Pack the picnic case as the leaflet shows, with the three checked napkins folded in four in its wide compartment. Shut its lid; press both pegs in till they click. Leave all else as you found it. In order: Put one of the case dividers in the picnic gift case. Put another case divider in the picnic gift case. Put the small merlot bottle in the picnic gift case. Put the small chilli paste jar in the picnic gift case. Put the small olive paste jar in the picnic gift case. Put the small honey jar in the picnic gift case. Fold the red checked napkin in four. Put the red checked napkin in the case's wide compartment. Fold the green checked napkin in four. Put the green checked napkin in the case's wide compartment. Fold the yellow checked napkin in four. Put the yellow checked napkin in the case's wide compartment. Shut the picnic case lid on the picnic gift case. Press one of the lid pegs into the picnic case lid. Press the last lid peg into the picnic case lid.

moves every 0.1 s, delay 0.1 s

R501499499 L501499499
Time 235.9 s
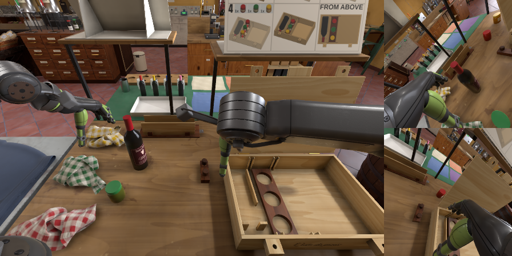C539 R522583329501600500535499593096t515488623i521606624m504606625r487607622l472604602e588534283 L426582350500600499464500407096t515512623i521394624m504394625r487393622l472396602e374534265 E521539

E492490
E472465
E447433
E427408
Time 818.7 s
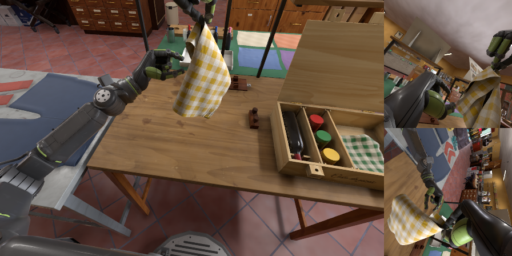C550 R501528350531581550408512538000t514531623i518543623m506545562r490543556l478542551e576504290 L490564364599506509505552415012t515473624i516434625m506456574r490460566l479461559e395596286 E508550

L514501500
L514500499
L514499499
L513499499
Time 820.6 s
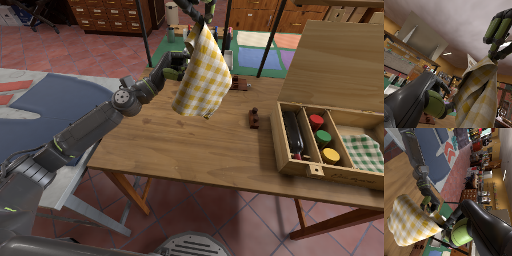C550 R501528350531581550408512538000t514531623i518543623m506545562r490543556l478542551e576504290 L501565364599506509505553415009t515470624i515436625m506456574r490460566l479461559e400595292 E508550

Lt500496500i500504500
Li500504500
Lt500496500i501505500
Lt500496500i501505500
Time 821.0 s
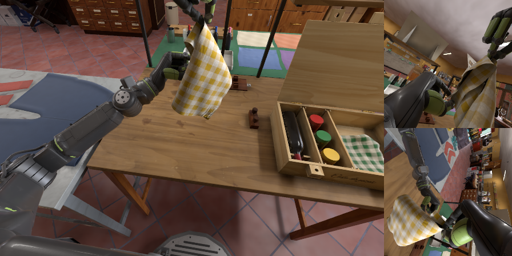C550 R501528350531581550408512538000t514531623i518543623m506545562r490543556l478542551e576504290 L501565364599506509505553415002t515465624i516441625m506456574r490460566l479461559e400595292 E508550

Lt500496500i501505500
Lt500496500i500505500
Lt500496500i500505500
Lt500496500i501505499
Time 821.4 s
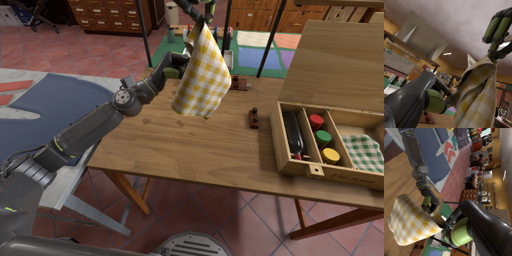C550 R501528350531581550408512538000t514531623i518543623m506545562r490543556l478542551e576504290 L501565364599506509505553415000t515461624i516446626m506456574r490460566l479461559e400595292 E508550

Lt500494500i501507498
Li500503499
Lt500490497i501508498m500500499r500500499
Lt502484494i503514495m500500497r500500497l500500497
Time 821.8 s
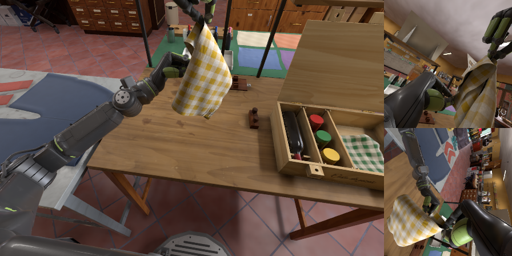C550 R501528350531581550408512538000t514531623i518543623m506545562r490543556l478542551e576504290 L501565364599506509505553415000t515461626i516448626m506456574r490460566l479461559e400595292 E508550

Lt502480492i504519492
Li503519492m500500497r500500497l501500497
Lm500500497r500500497l501499498
Lm500500497l501499498
Lm500500497r500500497l500500498
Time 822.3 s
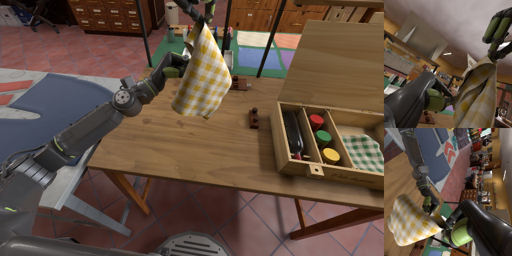C550 R501528350531581550408512538000t514531623i518543623m506545562r490543556l478542551e576504290 L501565364599506509505553415000t514460625i516448626m506456569r490460562l479460555e400595292 E508550

Lm500500497l500500498
Lm500500497r500499497l500500498
Lm500500497l500499498
Lm500500497r500499498l500499498
R502499498 L501498499m500499498r500499498
R503500498499501501500 L500496499499500502500l500499499
R504501499497503503500 L498494499497500505500m500499499r499499499
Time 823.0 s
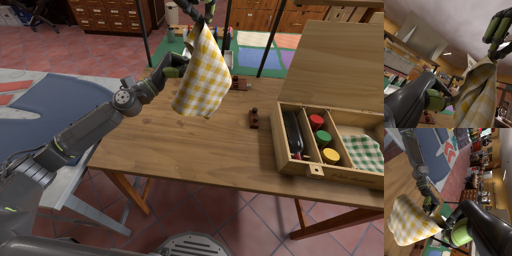C550 R501528350531581550408512538000t514531623i518543623m506545562r490543556l478542551e576504290 L502565364599506509505553415000t514460625i516448626m507456563r490459557l478459552e400595292 E508550

R506501499495504505500e503501500 L496491500496500507500r499499499
R507502499494505505500 L494490501495500508500
R508502499494505505500 L494489500495500509500
R507503499494505505500 L495490500495499509500
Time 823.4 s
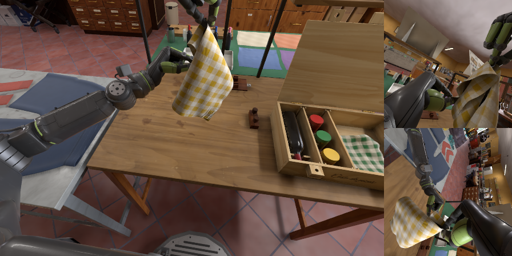C550 R503530350529586542410509543000t514531623i518543623m506545562r490543556l478542551e577505290 L500562365598516508500548412000t514460625i516448626m506455563r490457556l478458551e392577296 E508550

R507503499494505505500 L495490500494499509500
R507503499494505505500 L495489500494500509500
R508503500494505505500e502503502 L495488500495500509500e498445499
R508504500494505505500 L496488500495500509500
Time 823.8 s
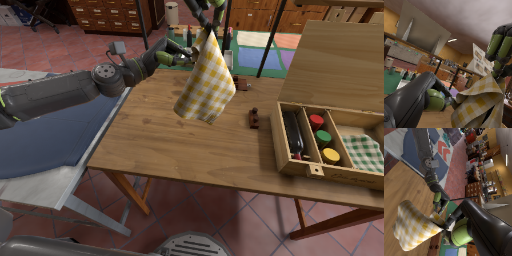C550 R506532350525591532413507549000t514531623i518543623m506545562r490543556l478542551e579507291 L497559365595529507495539408000t514460625i516448626m506455563r490457556l478458551e387554298 E508550

R507504499494505505500 L496488499495500509500
R507504499494505506500 L496488500495500510500
R507504500494506507500 L497488500495499510500
R508505500494506508500 L497487500495499509500
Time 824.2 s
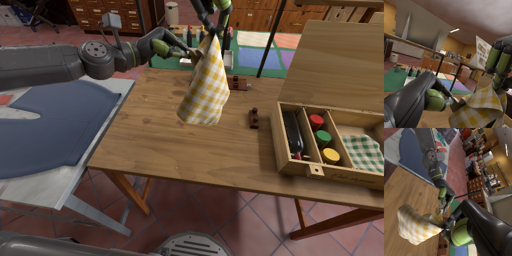C550 R508534350520596521416505555000t514531623i518543623m506545562r490543556l478542551e582509291 L494555366591542504490531405000t514461625i516448626m506455563r490457556l478458551e388532296 E508550

R508506500494507509500 L497487499495500509500
R508506500494508510500 L497487500495500509500
R507506500494508511500 L497486500495500509500
R507506501494507511500 L497486499494499510500e516470491
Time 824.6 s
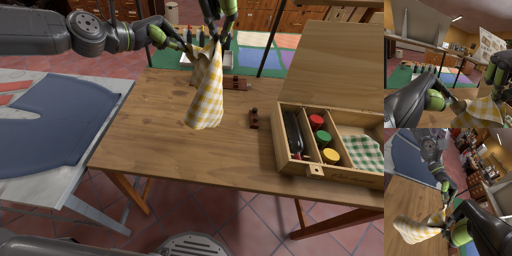C550 R511537350508599510422500563000t514531623i518543623m506545562r490543556l478542551e586513291 L492551366584553501488522403000t514461625i517448626m506455563r490457556l478458551e394514292 E508550

R507507501494507510500 L498486499494499510500e515474492
R508507501494508510500 L497486500495499509500e515479493
R508507501494508510500 L498486499495500508500e513483494
R507507501494508510500 L498485499495500509500e512487497
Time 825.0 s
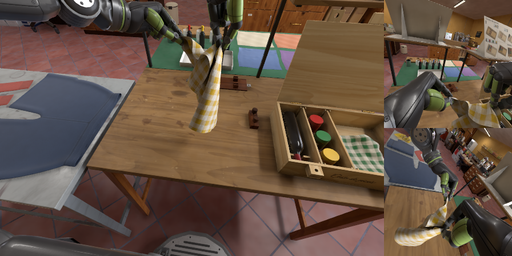C550 R513540351493600501430495572000t514530624i518543623m506545562r490543556l478542551e592518291 L490545366576565497487512402000t514461625i517448626m506455563r490457556l478458551e400502288 E508550

R507507501494508511500 L498484500495500509500e511489499
R506508500494506509500 L498487499495500508500e509493500
R505505500496504506500 L499491499496500505500e506497501
R503502500498503504500 L500494499498500503500e503500502
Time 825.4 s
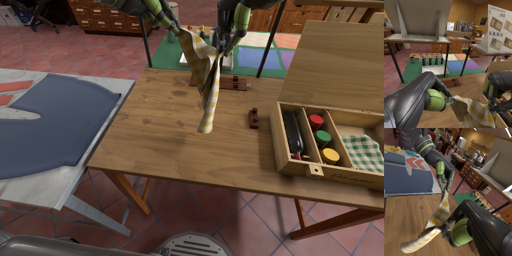C550 R515544352478597493440492579000t514530624i518543623m506545562r490543556l478542551e597523290 L488540366568573492486502401000t514461625i517448626m506455563r490457556l478458551e404498286 E508550

hold
hold
hold
hold
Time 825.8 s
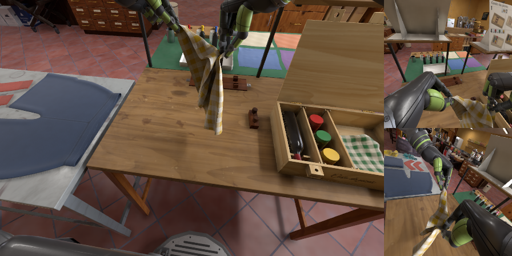C550 R516544352474596492442491581000t514530624i518543623m506545562r490543556l478542551e598524290 L488539366566575491486500401000t514461625i517448626m506455563r490457556l478458551e405497287 E508550

hold
L500499499
hold
L500499499
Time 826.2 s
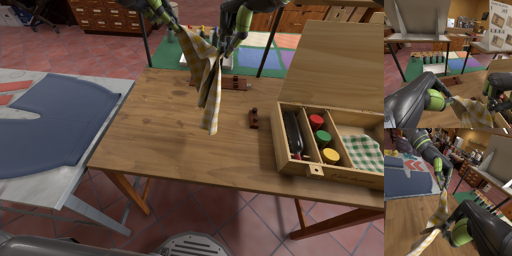C550 R516544352474596492442491581000t514530624i518543623m506545562r490543556l478542551e598524290 L488539366566575490486500401000t514461625i517448626m506455563r490457556l478458551e405497287 E508550

hold
hold
hold
Rt503517495i503486493m500500501
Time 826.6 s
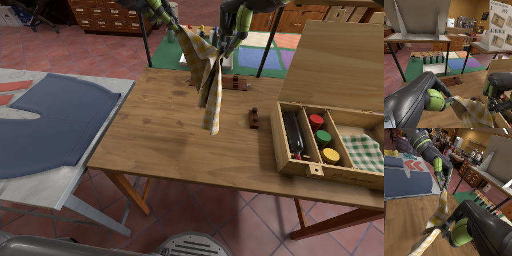C550 R516544352474596492442491581000t514530624i518543623m506545562r490543556l478542551e598524290 L488539366566575491486500401000t514461625i517448626m506455563r490457556l478458551e405498287 E508550

Rt502511497i501496498m500499504r500499502l500499501
Rt501502500i498513502m500499508r500499504l501498505
Rt501497501i497524504m500500508r500498509l501497506
Ri497523502m500500506l501499506
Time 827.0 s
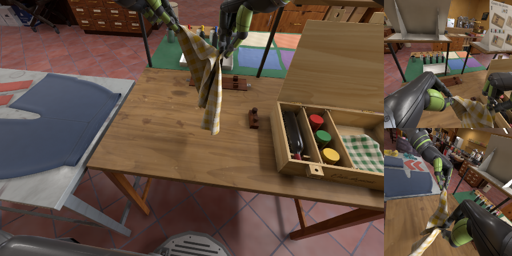C550 R516544352474596492442491581000t514531623i518546623m507544566r490542558l478540553e598524290 L488539366566575491486500401000t514461625i517448626m506455563r490457556l478458551e405498287 E508550

Ri498513500m500499504
Rm500499503l500500502
Ri499500500r500499501
Ri500499500
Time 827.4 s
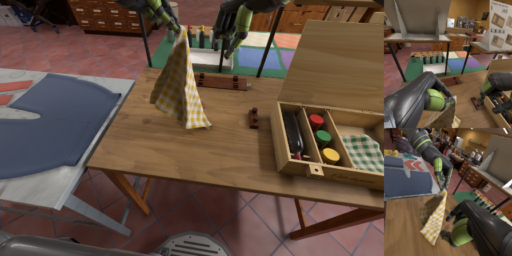C550 R516544352474596492442491581013t515528625i515567625m507543574r490541565l479539559e598524290 L488539366566575490486500401000t514461625i517448626m506455563r490457556l478458551e405498287 E508550

Ri500499500
hold
hold
hold
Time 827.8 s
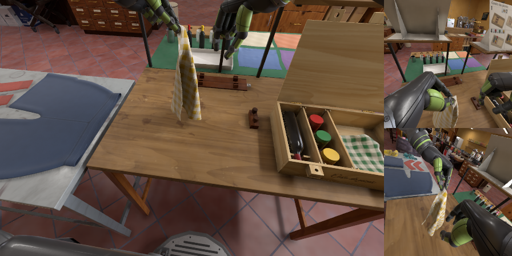C550 R516544352474596492442491581013t515527625i515566625m507543574r490540566l478539559e598524290 L488539366566575490486500401000t514461625i517448626m506455563r490457556l478458551e405498287 E508550

hold
R503499498499502502500 L500497499
R507500498498504503500 L500496499500500501500
R511501497497506506500 L500494498501500502500e499501501
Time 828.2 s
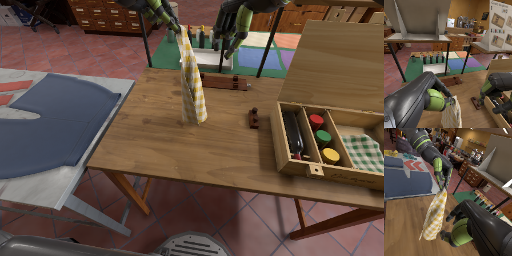C550 R516544352473596491443491582013t515527625i515566625m507543574r490540566l478539559e599524289 L488539367566575490486500401000t514461625i517448626m506455563r490457556l478458551e405497287 E508550

R515502497496509508500 L499492498501500502500e498502501
R516503497495510509500 L499491498500500502500e500501501
R515504497495509508500 L499491498500500502500e501500501
R514505498495509508500 L500491498501500503500e501500501
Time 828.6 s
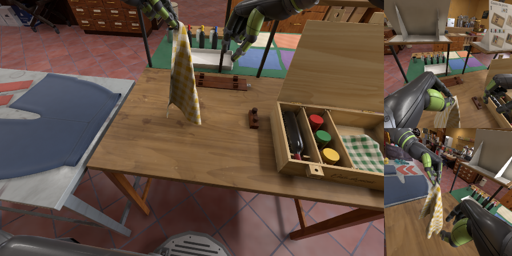C550 R521546351462592490454491588013t515527625i515566625m507543574r490540566l478539559e605527286 L487536366564577491486500401000t514461625i517448626m506455563r490457556l478458551e404498287 E508550

R513506498495510508500 L500491498501500503500e501500501
R513507497495509509500 L500491498500500503500e502500502
R513507497496508509500 L500491498500500503500e503499502
R512510498497507508500 L500491498501500503500e503499501
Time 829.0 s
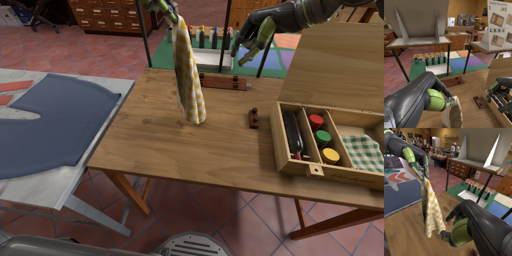C550 R526548351449585489468493594013t515527625i515566625m507543574r490540566l478539559e611531281 L487533366560579491486500401000t514461625i517448626m506455563r490457556l478458551e405497287 E508550

R511512498497507508500 L500491498501500503500e503499501
R511514498497507509500 L500491497501500504500e504499502
R510516497498507509500 L501491497500500504500e504498502
R510519497498506508500 L501492497500500504500e504498502
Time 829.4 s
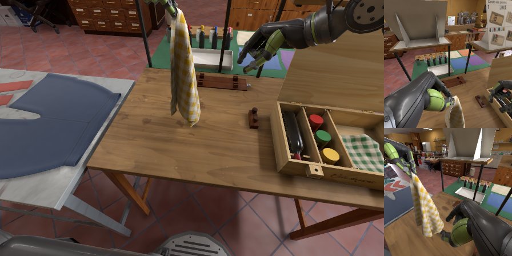C550 R531553351437577491479495598013t515527625i515566625m507543574r490540566l478539559e617536276 L487529366556583492486500401000t514461625i517448626m506455563r490457556l478458551e406497287 E508550

R510521498497506508500 L501491497501500504500e504498502
R509524498497507509500 L501491497501500504500e504499501
R508525498498507509500 L501491497501500504500e505499502
R508526498498506508500 L501491497500500504500e505499502
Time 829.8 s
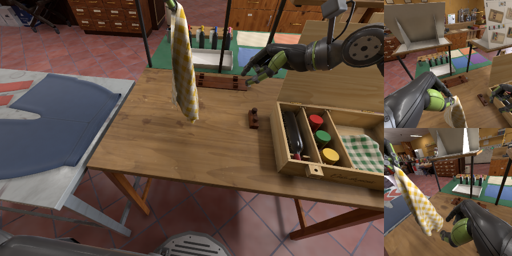C550 R535563351427568495490497599013t515527625i515566625m507543574r490540566l478539559e622543270 L487526365551586493486500401000t514461625i517448626m506455563r490457556l478458551e407496287 E508550

R507526498498506508500 L501491496500500503500e505499502
R505520498498505506500 L501494497501500502500e503500502
R503512498499503504500 L500495498501500502500e501501503
R501505499
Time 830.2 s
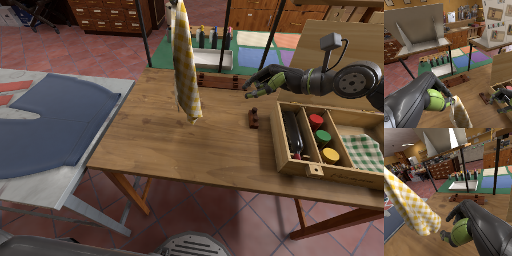C550 R538573351419559499499499600013t515527625i515566625m507543574r490540566l478539559e624549266 L488523364547588494486500401000t514461625i517448626m506455563r490457556l478458551e409495288 E508550

R499501499
hold
hold
hold
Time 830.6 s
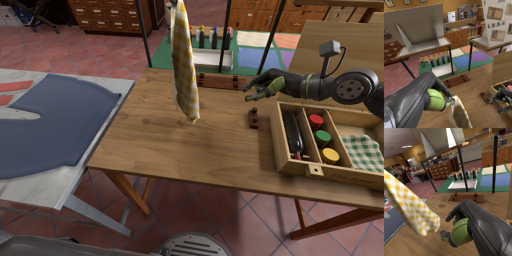C550 R538575351418557500500499600013t515527625i515566625m507543574r490540566l478539559e625550265 L488523364546589494486500401000t514461625i517448626m506455563r490457556l478458551e409496288 E508550

hold
hold
hold
hold
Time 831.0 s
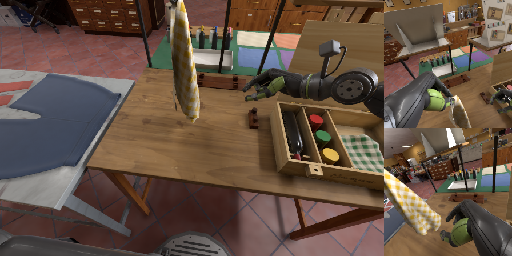C550 R538575351418557500500499600013t515527625i515566625m507543574r490540566l478539559e625550265 L488523364546589494486500401000t514461625i517448626m506455563r490457556l478458551e409496288 E508550

hold
hold
hold
hold
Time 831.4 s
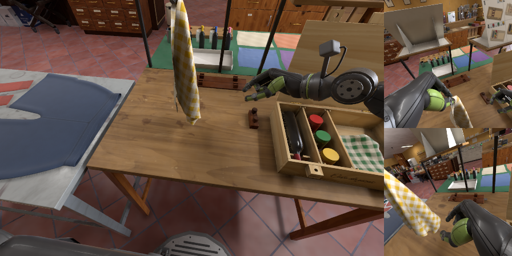C550 R538575351418557500500499600013t515527625i515566625m507543574r490540566l478539559e625550265 L488523364546589494486500401000t514461625i517448626m506455563r490457556l478458551e409496288 E508550

hold
hold
hold
hold
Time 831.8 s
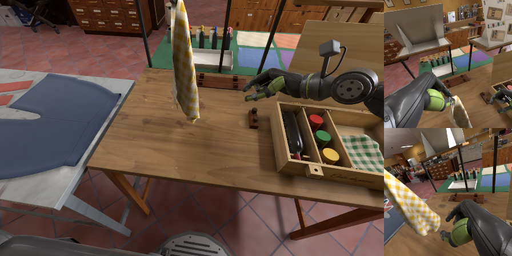C550 R538575351418557500500499600013t515527625i515566625m507543574r490540566l478539559e625550265 L488523364546589494486500401000t514461625i517448626m506455563r490457556l478458551e409496288 E508550

hold
hold
R499499499 L499498499
hold
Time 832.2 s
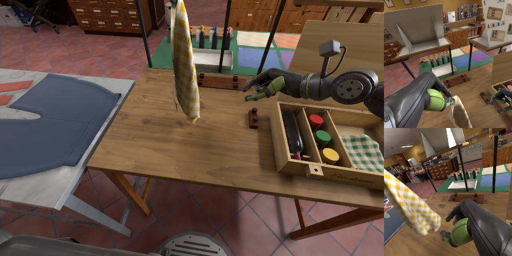C550 R538575351418557500500499600013t515527625i515566625m507543574r490540566l478539559e625550265 L488523364546589494486500401000t514461625i517448626m506455563r490457556l478458551e409496288 E508550

R498499499 L499499498
hold
R499499499
hold
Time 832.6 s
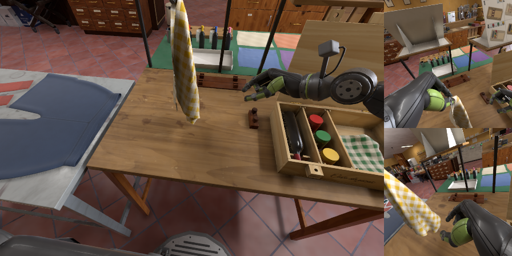C550 R538575351418557500500499600013t515527625i515566625m507543574r490540566l478539559e625550265 L488523364546589494486500401000t514461625i517448626m506455563r490457556l478458551e409496288 E508550

hold
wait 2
L499499499501500503500
L498498499502500506500e504499502
L499498498504500510500
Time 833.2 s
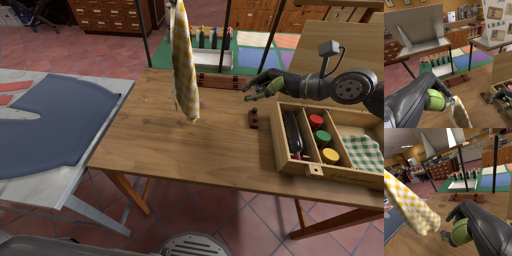C550 R538575351418557500500499600013t515527625i515566625m507543574r490540566l478539559e625550265 L487523364544590494486500401000t514461625i517448626m506455563r490457556l478458551e409495288 E508550

L499499498505500513500e511495501
L499499497505500515500
L499499497505500515500e512496503
L498499498505500515500
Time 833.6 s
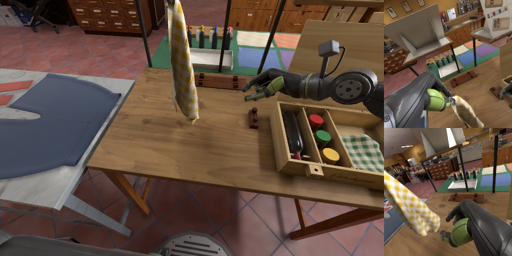C550 R538575351418557500500500600013t515527625i515566625m507543574r490540566l478539559e625550265 L486523364527596500486504401000t514461625i517448626m506455563r490457556l478458551e413493288 E508550

L498500498505500515500
L498499498505500514500
L499499498505501514500e511497502
L499500498506501515500
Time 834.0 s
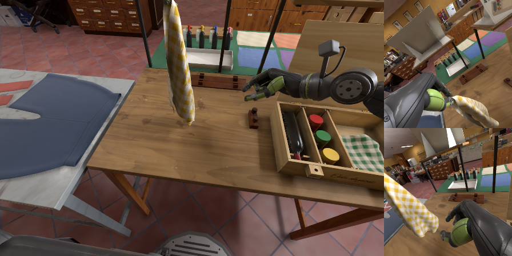C550 R538575351418557500500499600013t515527625i515566625m507543574r490540566l478539559e625550265 L485523364505600507484508402000t514460625i517448626m506455563r490457556l478458551e419490288 E508550

L498501498506500515500
L498500498505500515500e513496501
L498499498505500515500e511499504
L498500498505500514500
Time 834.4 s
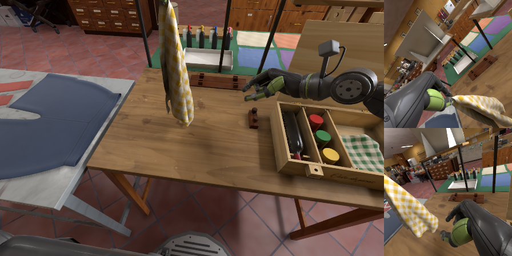C550 R538575351418557500500499600013t515527625i515566625m507543574r490540566l478539559e624550265 L484523364482597515481512403000t514460625i517448626m506455563r490457556l478458551e424488288 E508550

L498501498505500514500
L498501497505500515500
L498501497505500515500e513498501
L498501498505500515500e510501504
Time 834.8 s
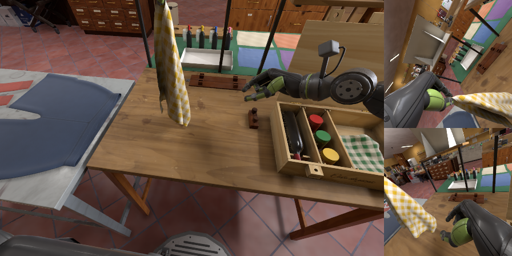C550 R538575351418557500500499600013t515527625i515566625m507543574r490540566l478539559e625550265 L482524364461590522478515404000t514460625i517448626m506455563r490457556l478458551e429487288 E508550

L498501499505500514500
L497500499504500510500
L498500498503500507500
hold
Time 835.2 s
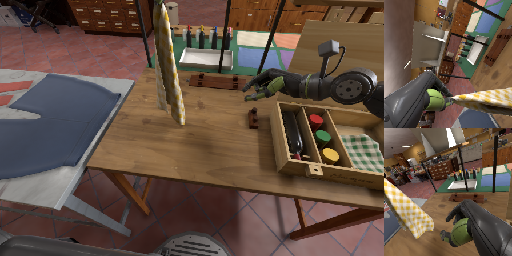C550 R538575351418557500500499600013t515527625i515566625m507543574r490540566l478539559e624550265 L481524364445579528474516405000t513460625i517448626m506455563r490457556l478458551e434486289 E508550

hold
hold
hold
hold
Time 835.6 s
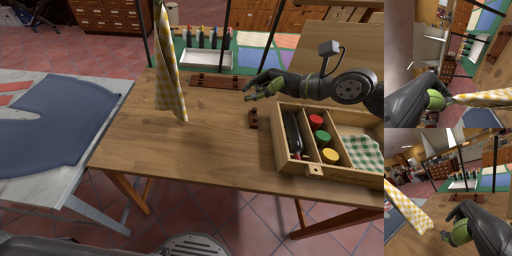C550 R538575351418557500500499600013t515527625i515566625m507543574r490540566l478539559e624550265 L481524363442576529474517405000t513460625i517448626m506455563r490457556l478458551e435486289 E508550

hold
hold
hold
hold
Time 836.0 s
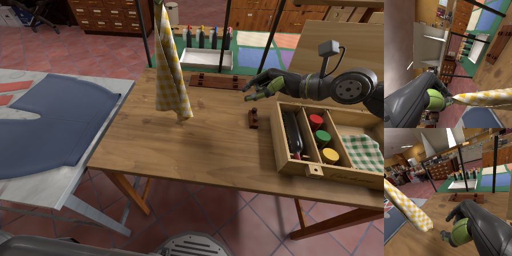C550 R538575351418557500500499600013t515527625i515566625m507543574r490540566l478539559e624550265 L481524363443576529474517405000t513460625i517448626m506455563r490457556l478458551e435486289 E508550

hold
hold
hold
hold
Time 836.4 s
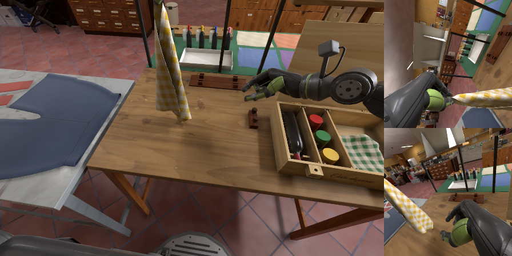C550 R538575351418557500500499600013t515527625i515566625m507543574r490540566l478539559e624550265 L481524363443576529474517405000t513460625i517448626m506455563r490457556l478458551e435486289 E508550

hold
hold
hold
hold
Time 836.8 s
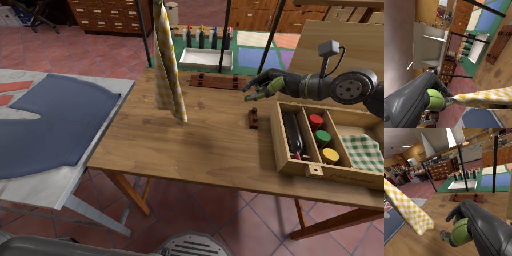C550 R538575351418557500500499600013t515527625i515566625m507543574r490540566l478539559e624550265 L481524363443576529474517405000t513460625i517448626m506455563r490457556l478458551e435486289 E508550

hold
hold
L498499499
hold
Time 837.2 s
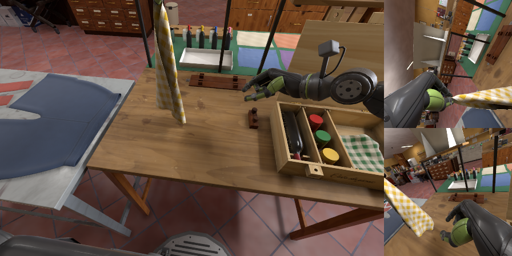C550 R538575351418557500500499600013t515527625i515566625m507543574r490540566l478539559e624550265 L481524363443576529474517405000t513460625i517448626m506455563r490457556l478458551e435486289 E508550

hold
L498499499
hold
hold
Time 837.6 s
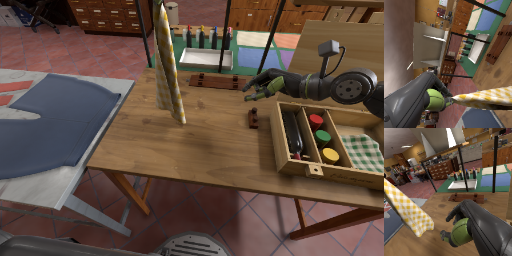C550 R538575351418557500500499600013t515527625i515566625m507543574r490540566l478539559e624550265 L481524364443576529474517405000t513460625i517448626m506455563r490457556l478458551e434486289 E508550

hold
hold
hold
hold
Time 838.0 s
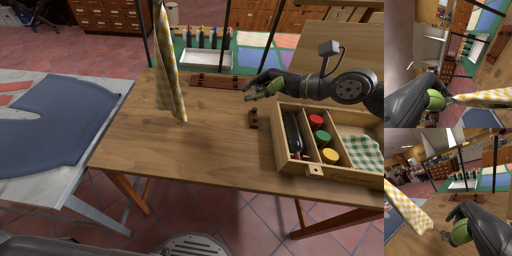C550 R538575351418557500500499600013t515527625i515566625m507543574r490540566l478539559e624550265 L481524364443576529474517405000t513460625i517448626m506455563r490457556l478458551e434486289 E508550

hold
hold
hold
hold
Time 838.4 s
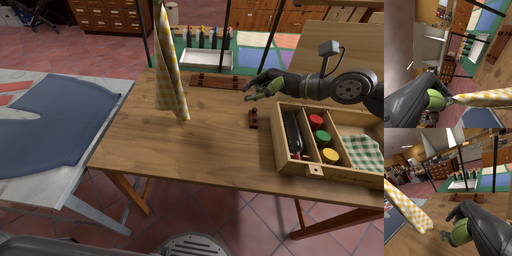C550 R538575351418557500500499600013t515527625i515566625m507543574r490540566l478539559e624550265 L481524364443576529474517405000t513460625i517448626m506455563r490457556l478458551e434486289 E508550

hold
hold
hold
hold
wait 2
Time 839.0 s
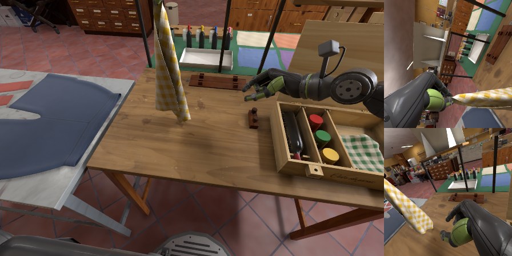C550 R538575351418557500500499600013t515527625i515566625m507543574r490540566l478539559e624550265 L481524364443576529474517405000t513460625i517448626m506455563r490457556l478458551e434486289 E508550

hold
hold
hold
hold
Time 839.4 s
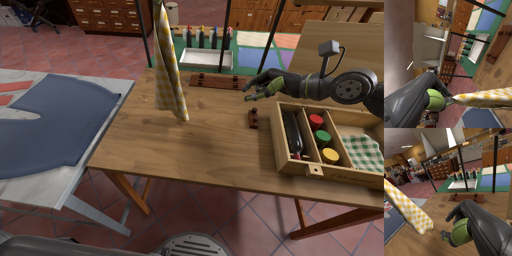C550 R538575351418557500500499600013t515527625i515566625m507543574r490540566l478539559e624550265 L481524364443576529474517405000t513460625i517448626m506455563r490457556l478458551e434486289 E508550

hold
hold
hold
hold
